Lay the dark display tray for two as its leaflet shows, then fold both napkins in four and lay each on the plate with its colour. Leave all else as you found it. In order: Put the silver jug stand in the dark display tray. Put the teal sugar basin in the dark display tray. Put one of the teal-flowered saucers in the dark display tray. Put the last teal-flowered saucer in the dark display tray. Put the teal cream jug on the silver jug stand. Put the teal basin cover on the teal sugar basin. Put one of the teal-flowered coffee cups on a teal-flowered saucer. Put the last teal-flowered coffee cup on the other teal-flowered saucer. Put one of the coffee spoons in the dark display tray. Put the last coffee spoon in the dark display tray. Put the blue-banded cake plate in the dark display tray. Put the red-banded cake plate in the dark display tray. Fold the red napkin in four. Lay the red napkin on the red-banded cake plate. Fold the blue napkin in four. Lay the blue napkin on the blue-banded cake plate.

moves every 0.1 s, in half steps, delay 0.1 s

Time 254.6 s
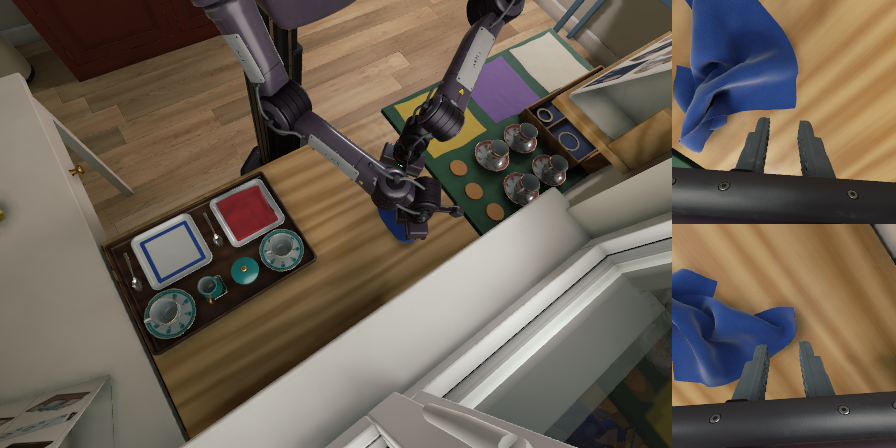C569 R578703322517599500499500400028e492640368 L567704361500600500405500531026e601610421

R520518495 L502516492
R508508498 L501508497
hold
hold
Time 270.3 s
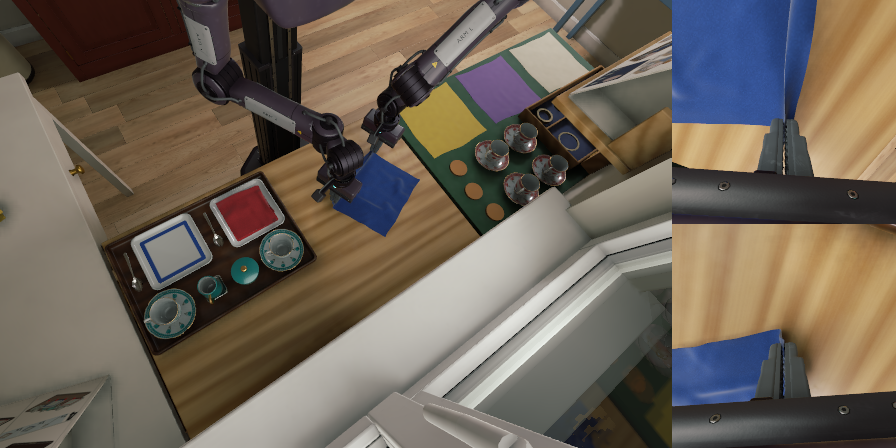C569 R526710347500600500418500557001e451652395 L557710391500600500418500557002e608597423

R478520514 L479520515
R480516513 L481516514
R482512513 L482514513
R482512513 L482512513
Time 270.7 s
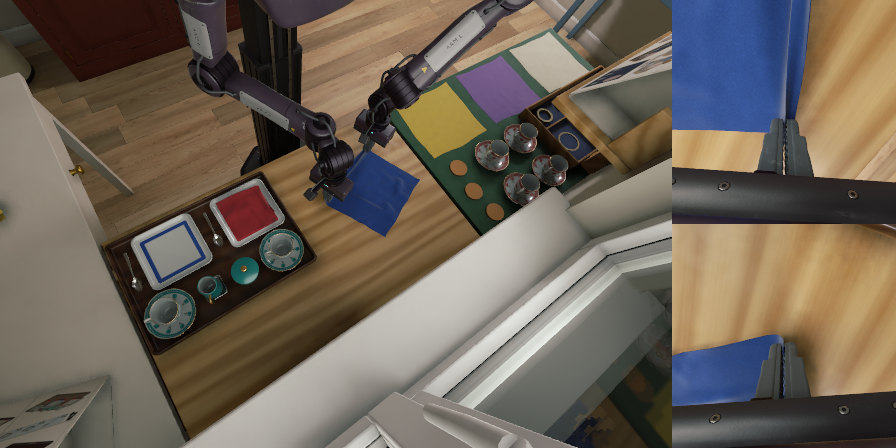C569 R522715350500600500418500557001e448652399 L552715394500600500418500557002e606601423

R481512512 L481510514
R481512514 L482510513
R482510513 L484510512
R486508511 L486510511
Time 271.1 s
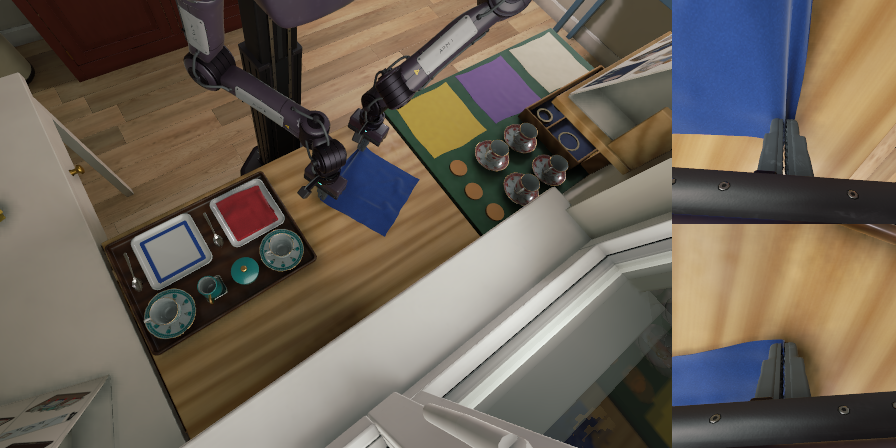C569 R518718353500600500418500557001e446651403 L549718397500600500418500557002e604604422

R491504505 L491506508
hold
L498498501
hold
hold
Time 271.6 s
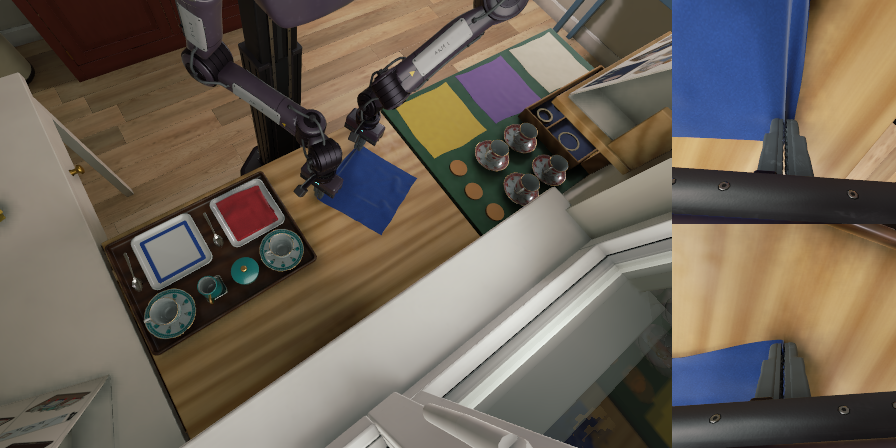C569 R516719354500600500418500557001e445650405 L547719398500600500418500557002e603606422

hold
R499498503
hold
R501500502
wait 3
R497498502500500500510 L498498504500500500510
R493498504500500500512 L496498505500500500511
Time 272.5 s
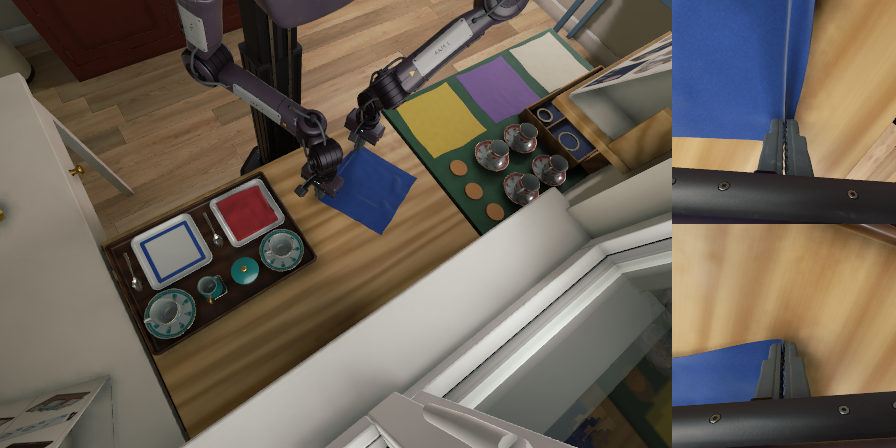C569 R516719354500600500418500557001e445650405 L547719398500600500418500557002e603606422

R493498504 L493498504
R496496505500500500518 L493498504500500500513
R496496505 L495498503
R495498503 L496498505
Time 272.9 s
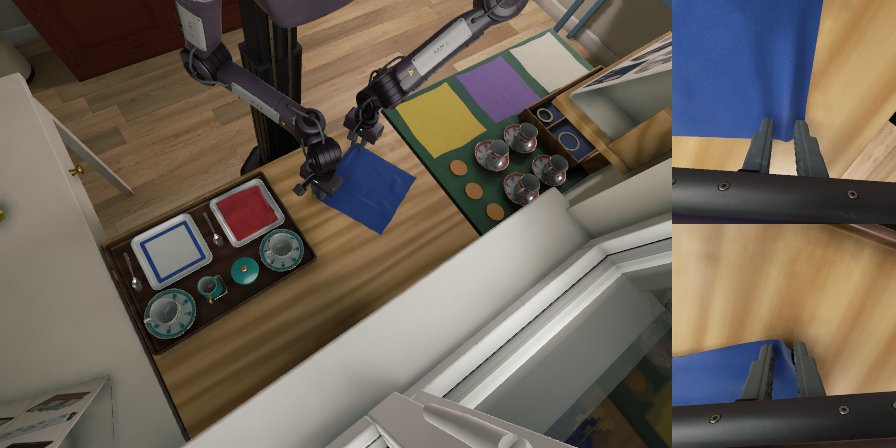C569 R515719355500600500418500557019e444650405 L546719399500600500418500557020e603606422

hold
hold
hold
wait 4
R496492505500500500503 L498492504499500498503e500492493
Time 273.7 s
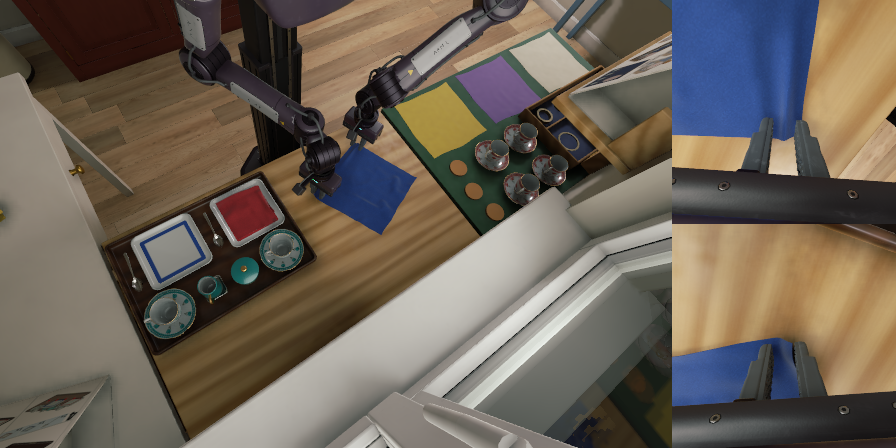C569 R515719355500600500418500557019e443650405 L545719399500600500418500557020e603606422

R494484506500500500507 L496484505499500498506
R493480504 L493480504
R493478504500500500509 L495478503500500500509
R498476504 L497478502
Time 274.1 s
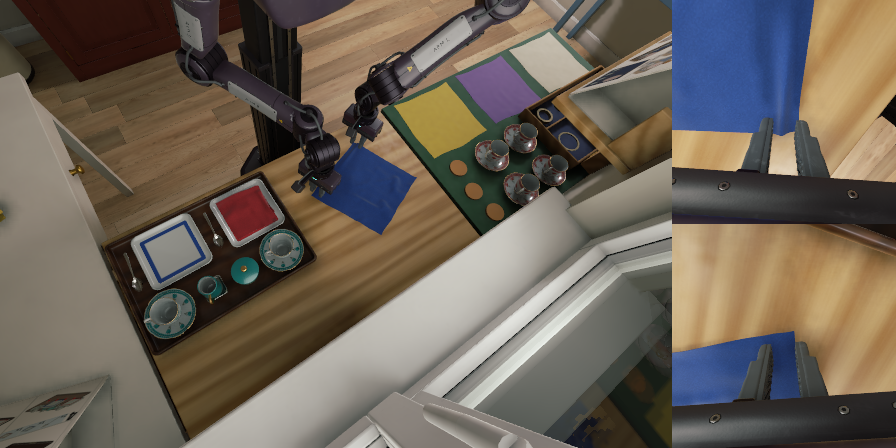C569 R514716355500600500418500557027e441650404 L545716400500600500418500557020e603605421

R501474502500500500504 L500474500500500500503
R509464495 L507464496
R513456490500500500503 L514456492500500500504
R518454487 L519454488
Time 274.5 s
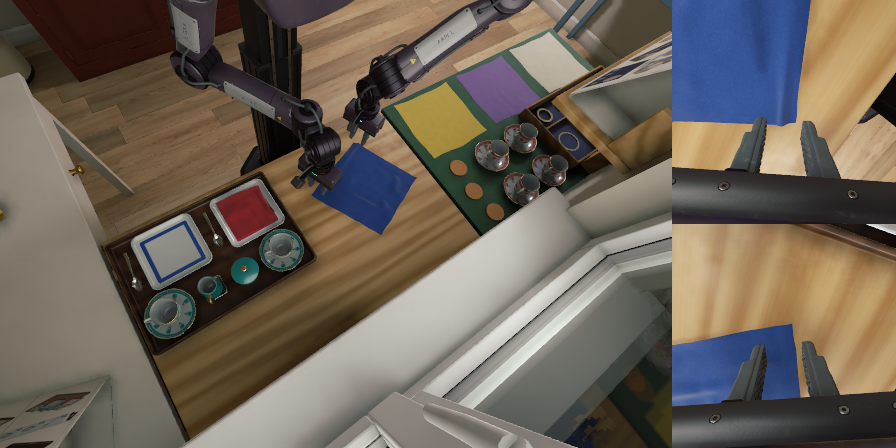C569 R514710355500600500418500557032e439650401 L545710400500600500418500557032e605602421

R521458485 L523458484e518462506
R529466482 L528468481
R536476478 L533478477
R541486475 L540486473
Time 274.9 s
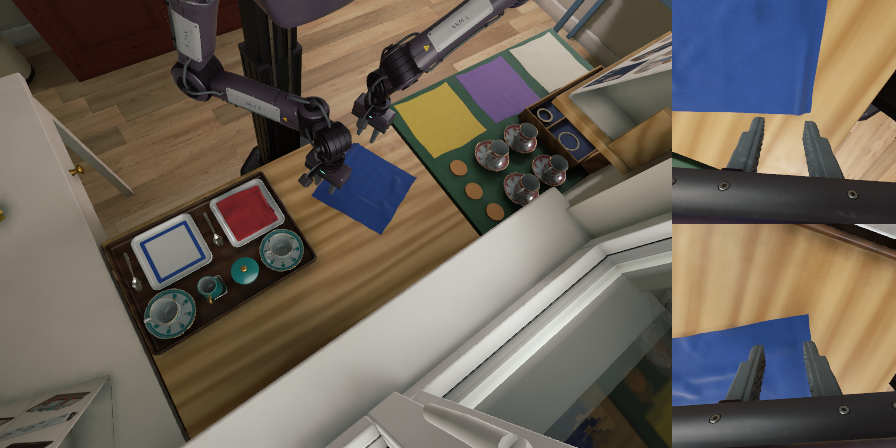C569 R520701351500600500418500557035e442651393 L550701396500600500418500557036e608594423

R544490473500500500503 L542490469500500500503
R546492472 L545494470
R545492470500500500504 L544494468
R543494471 L542494469e504484502
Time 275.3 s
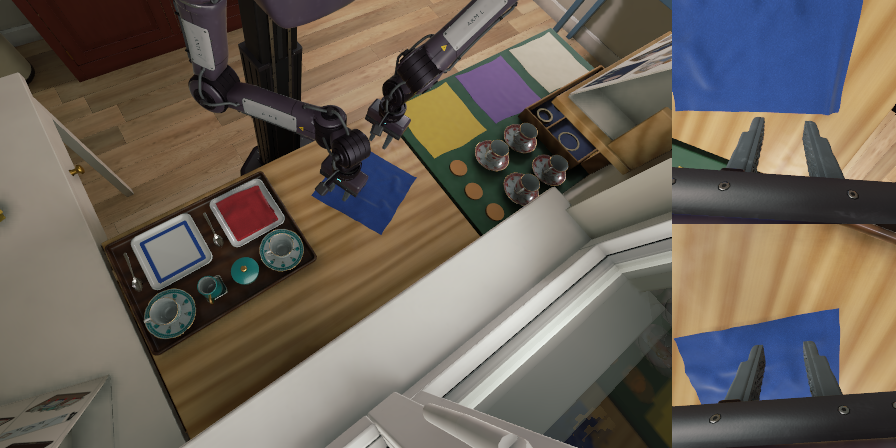C569 R529699345500600500418500557035e452652387 L560699389500600500418500557036e611591426

R542494472 L541494470e506480501
R533494477499500498500 L533494477
R522494486 L521496485
R510496494 L509496492
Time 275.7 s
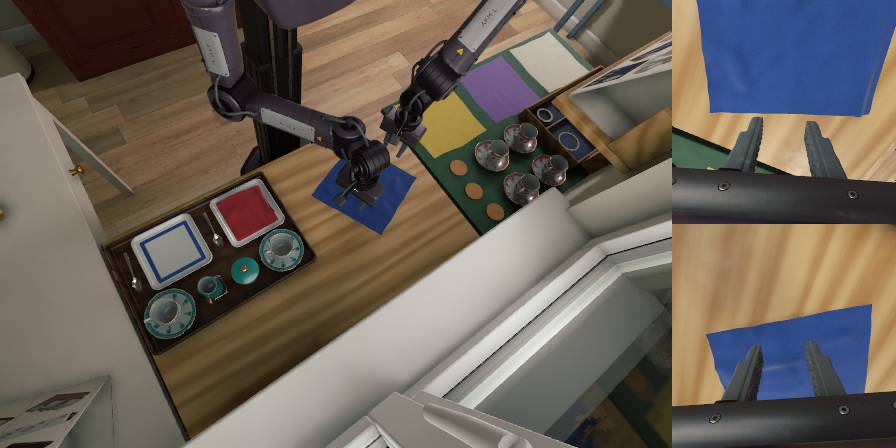C569 R539698339500600500418499557039e462652383 L569698383500600500418500557039e612587427

hold
hold
hold
R497510507500498500500 L494510506
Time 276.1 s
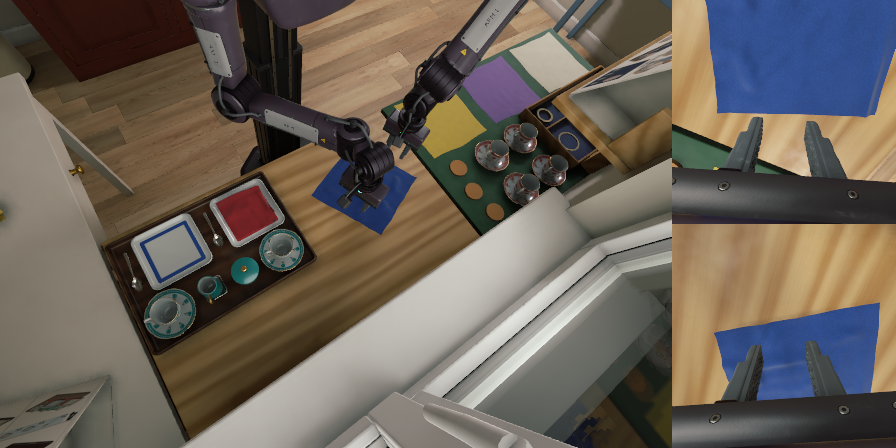C569 R540698338500600500418500557039e463652382 L570698382500600500418500557039e612587427

R496522512 L490522511500498500500
R496534517500496500500 L486532516500494500500
R495540519500494500500 L481540519500494500500
R495542519500492500500 L481544519500494500500
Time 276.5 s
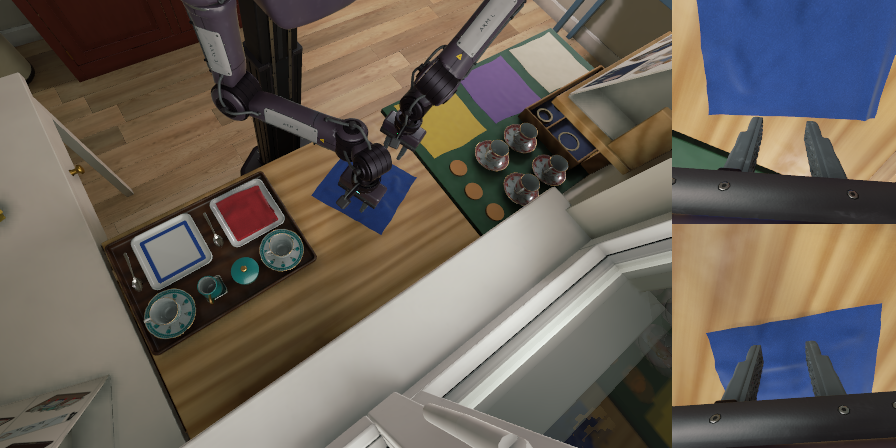C569 R540702340500600500417500555039e463653385 L569702384500600500417500555039e612590427

R496544517499494498500 L482544516500494500500
R497542511 L487540510
R497538507500498500500 L494538506
R497536502 L499536503e489518493
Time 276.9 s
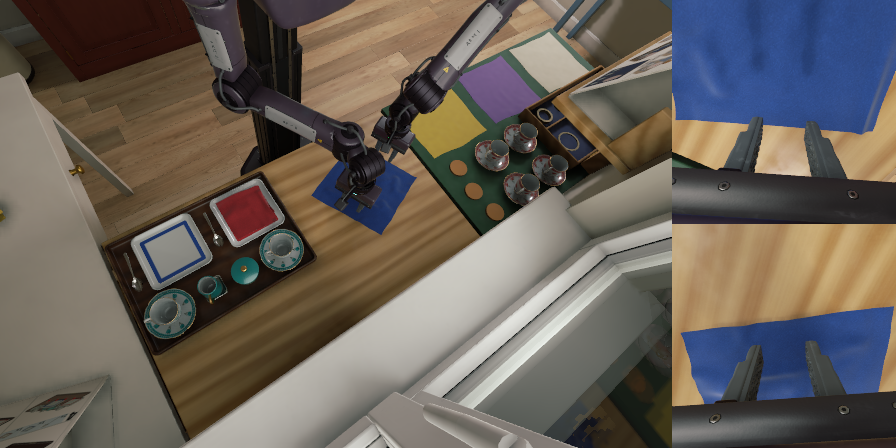C569 R539712343500600500415500552039e463653390 L565712387500600500414500552039e609597426

R498534501 L498534501e489518493
R498526501 L498526501e492514495
R498516501 L498518504
R498510501 L498510501
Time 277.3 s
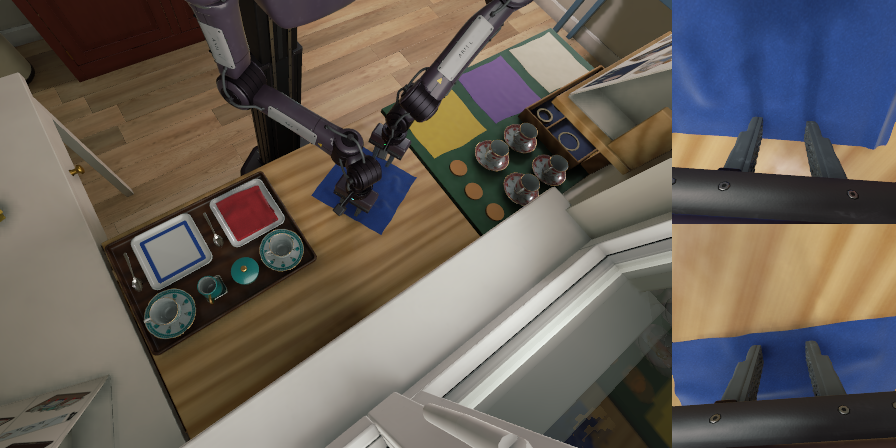C569 R539719344500600500414500551039e465653392 L565719387500600501415500552039e607601425

R498510501 L498510501
R498506501
hold
hold
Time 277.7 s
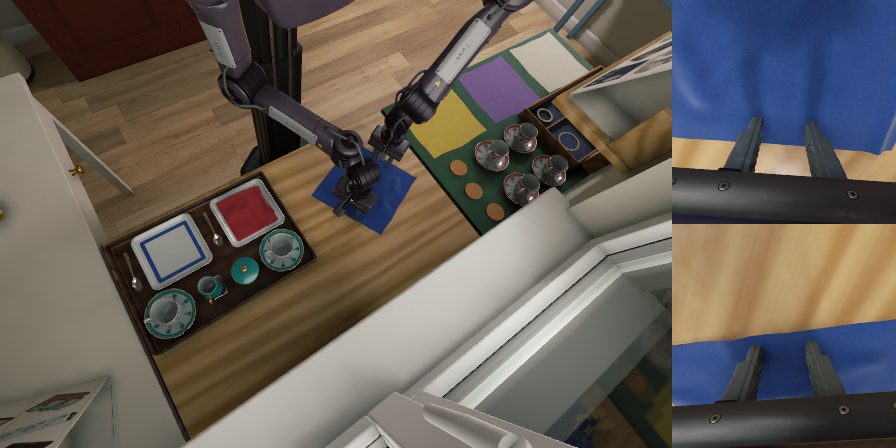C569 R539721344500600500414500551039e466653392 L565721387500600500415500552039e607602425

R498502501500500500496 L498502501500498500496
hold
R498502501500500500496
hold
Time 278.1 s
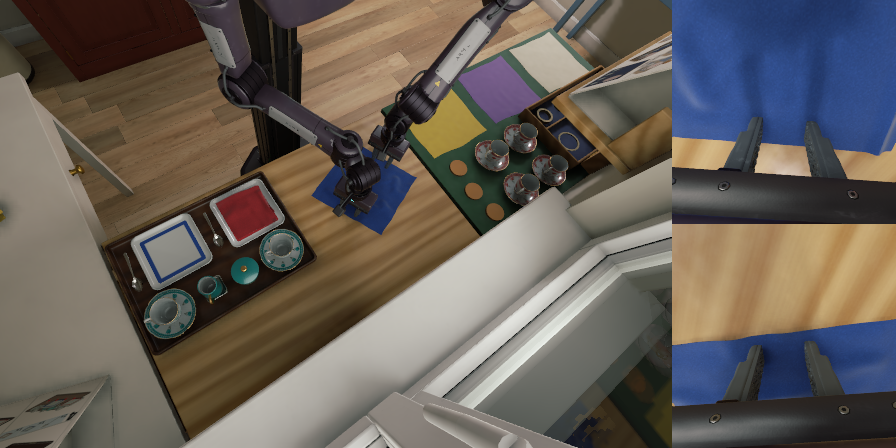C569 R539721344500600500414500551036e466653392 L565721387500600500414500551039e607602425

R498502501500500500497
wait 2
R497502502502500499496
R497502502502500499509
R498502501500500500500
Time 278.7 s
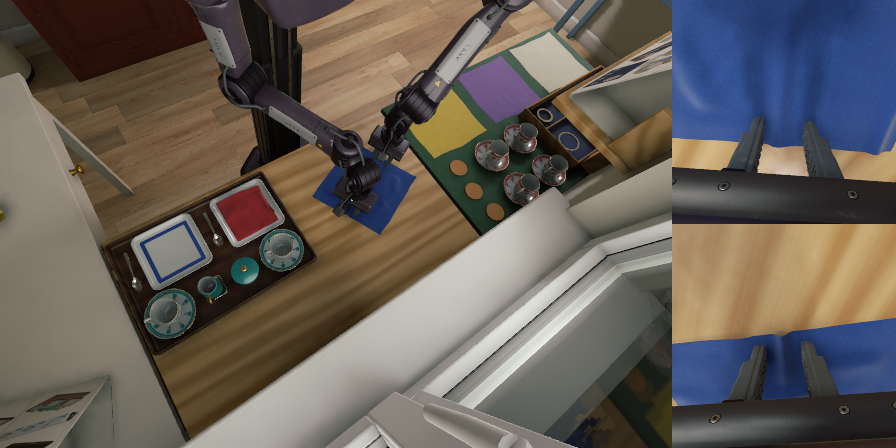C569 R539721344500600500414500551032e466653392 L565721387500600500414500551035e607602425

hold
hold
R496502500
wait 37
R496502500500500500496 L498502501500500500495
hold
hold
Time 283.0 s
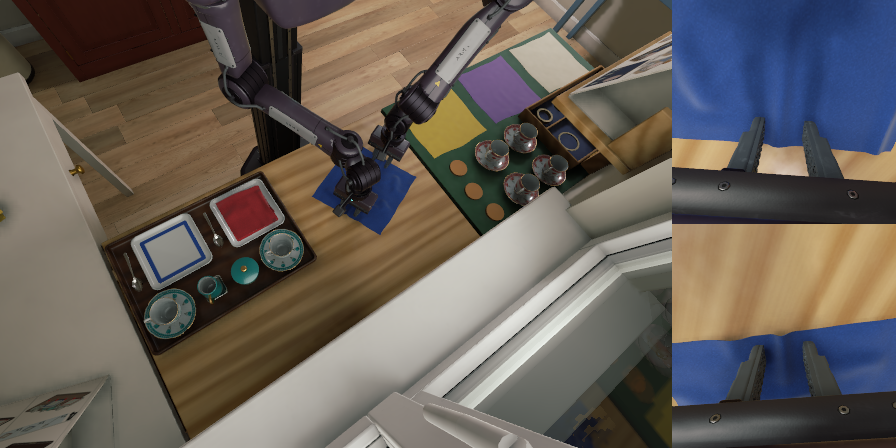C569 R539721344500600500414500551034e466653393 L565721387500600500414500551035e607602425

hold
hold
R498502501
R498502501500500500496 L498502501500500500496
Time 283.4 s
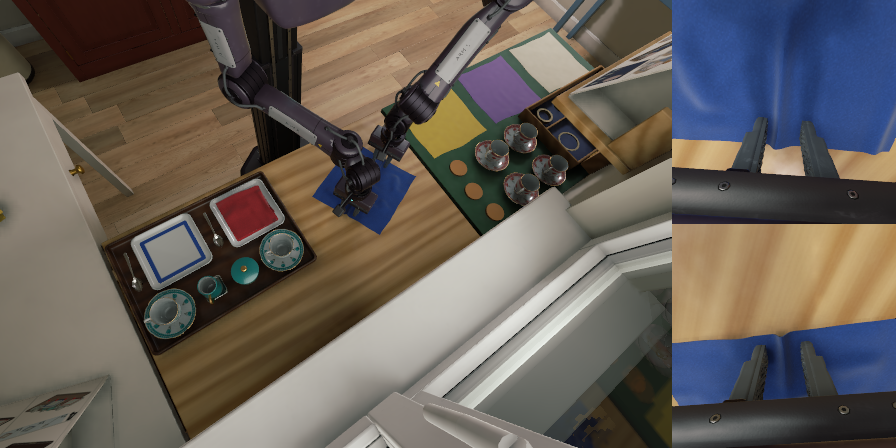C569 R539721344500600500414500551030e466653393 L565721387500600500414500551030e607602425

hold
R497502499500500500497 L500502500500500500497
hold
R496502500500502500497 L499502503500500500497
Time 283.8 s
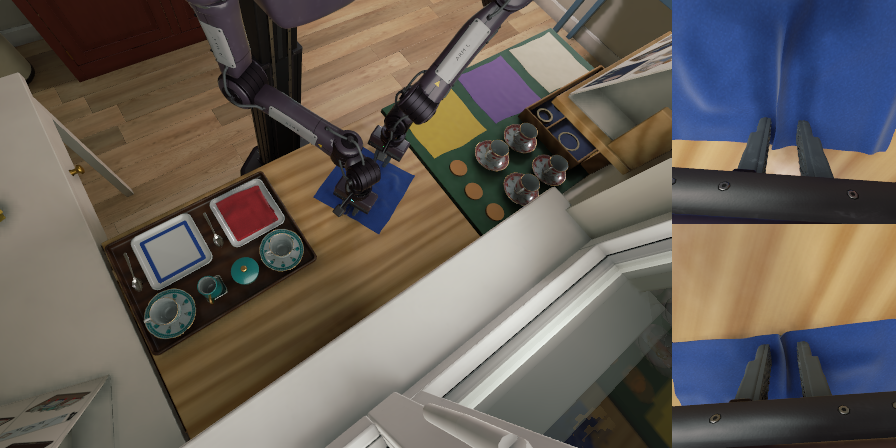C569 R539721344500600500414500551024e466653392 L565721387500600500414500551024e607602424

hold
R498502501500500500500
hold
R497502502500500500497 L498502501500500500497
R497502502500500500497 L498502501500500500497
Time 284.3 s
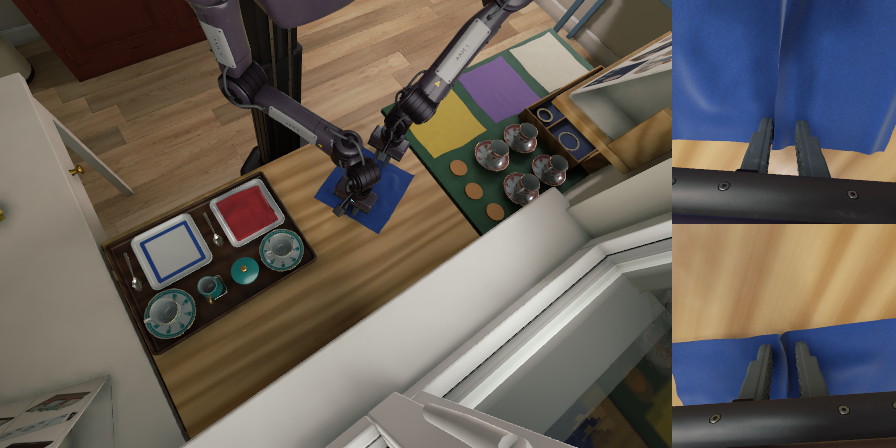C569 R539721344500600500414500552021e466653392 L565721387500600500414500551021e607602425

R497502499500500500497 L501502502500500500497
hold
R498502501500500500497 L499502503500500500497
hold
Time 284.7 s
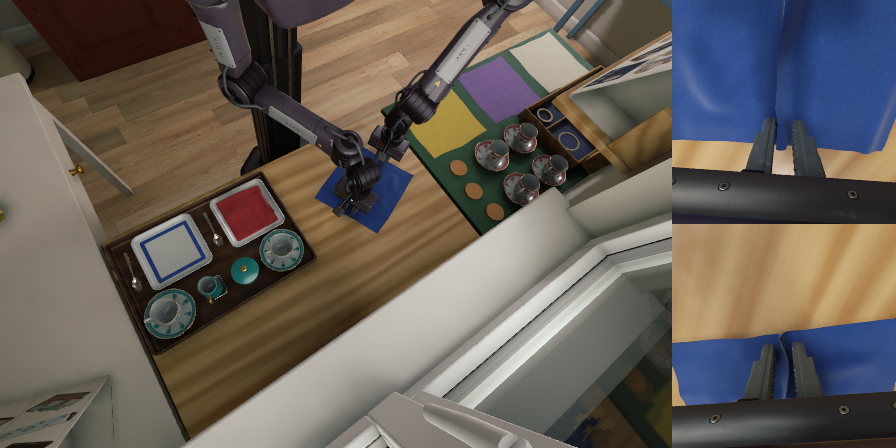C569 R539721344500600500414500552015e466653393 L565721387500600500414500552015e607602425

hold
hold
R496502500500500500497 L498502501500500500497
R496502500500500500506
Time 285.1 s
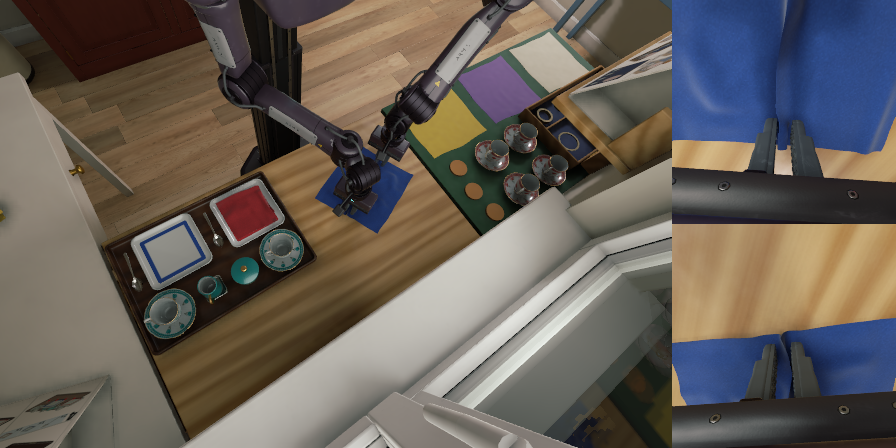C569 R539721344500600500414500552010e466653392 L565721387500600500414500552010e607602425

L499502503500500500497
R498502501
R498502501500500500505
hold
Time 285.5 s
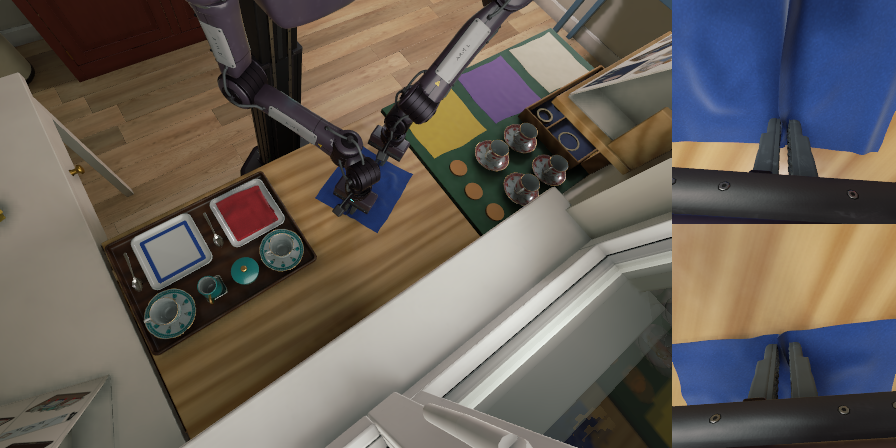C569 R539721344500600500414500552005e466653393 L565721387500600500414500552007e607602425

hold
hold
R497502499500500500490
hold
hold
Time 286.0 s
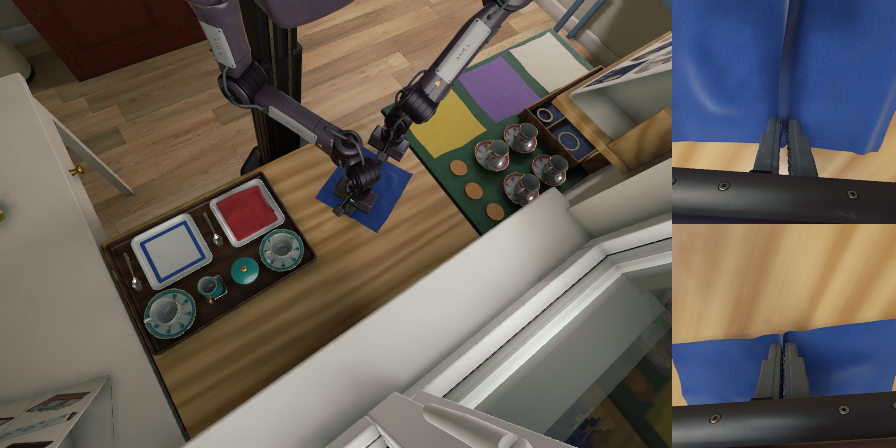C569 R539721344501600500414501551002e466653393 L565721387500600500414500552007e607602425

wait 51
R497494502 L500494500
R497486502 L500486500
R498478501 L498480501500500500495
R498476501 L498476504
R497472502 L497472502
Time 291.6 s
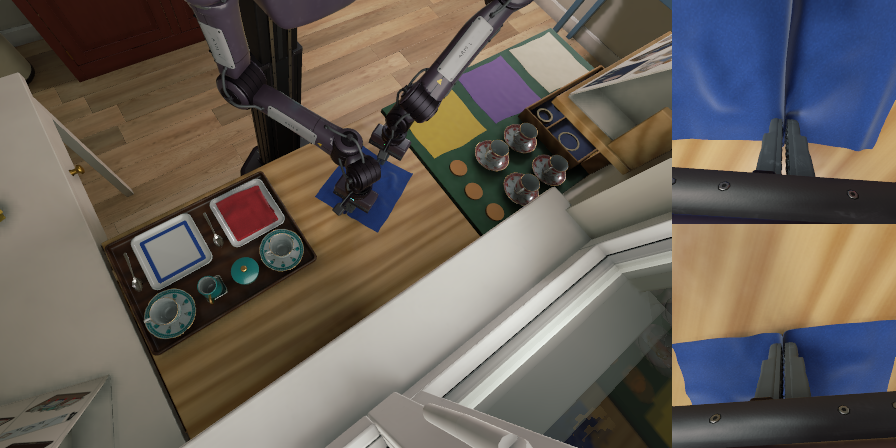C569 R539719344500600500414500552002e464653392 L565719387500600500414500552003e608601425

R494468501 L495468503
R492464502 L495464503e507478500
R493460504 L493462504e506476499
R493460504 L491460505e507476500
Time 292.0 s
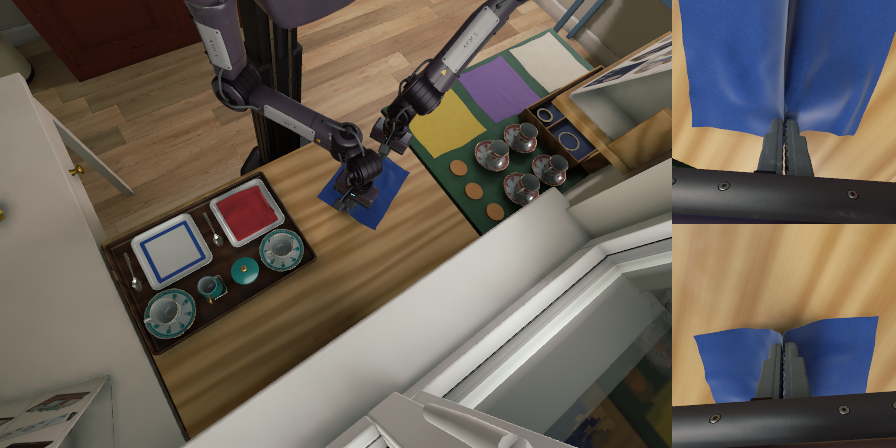C569 R538712344501600500414501552002e462653390 L564712387500600500414500552002e609597426

R491462505 L491460505
R488464507 L489464509
R485466509 L487466510
R483468510 L483468510
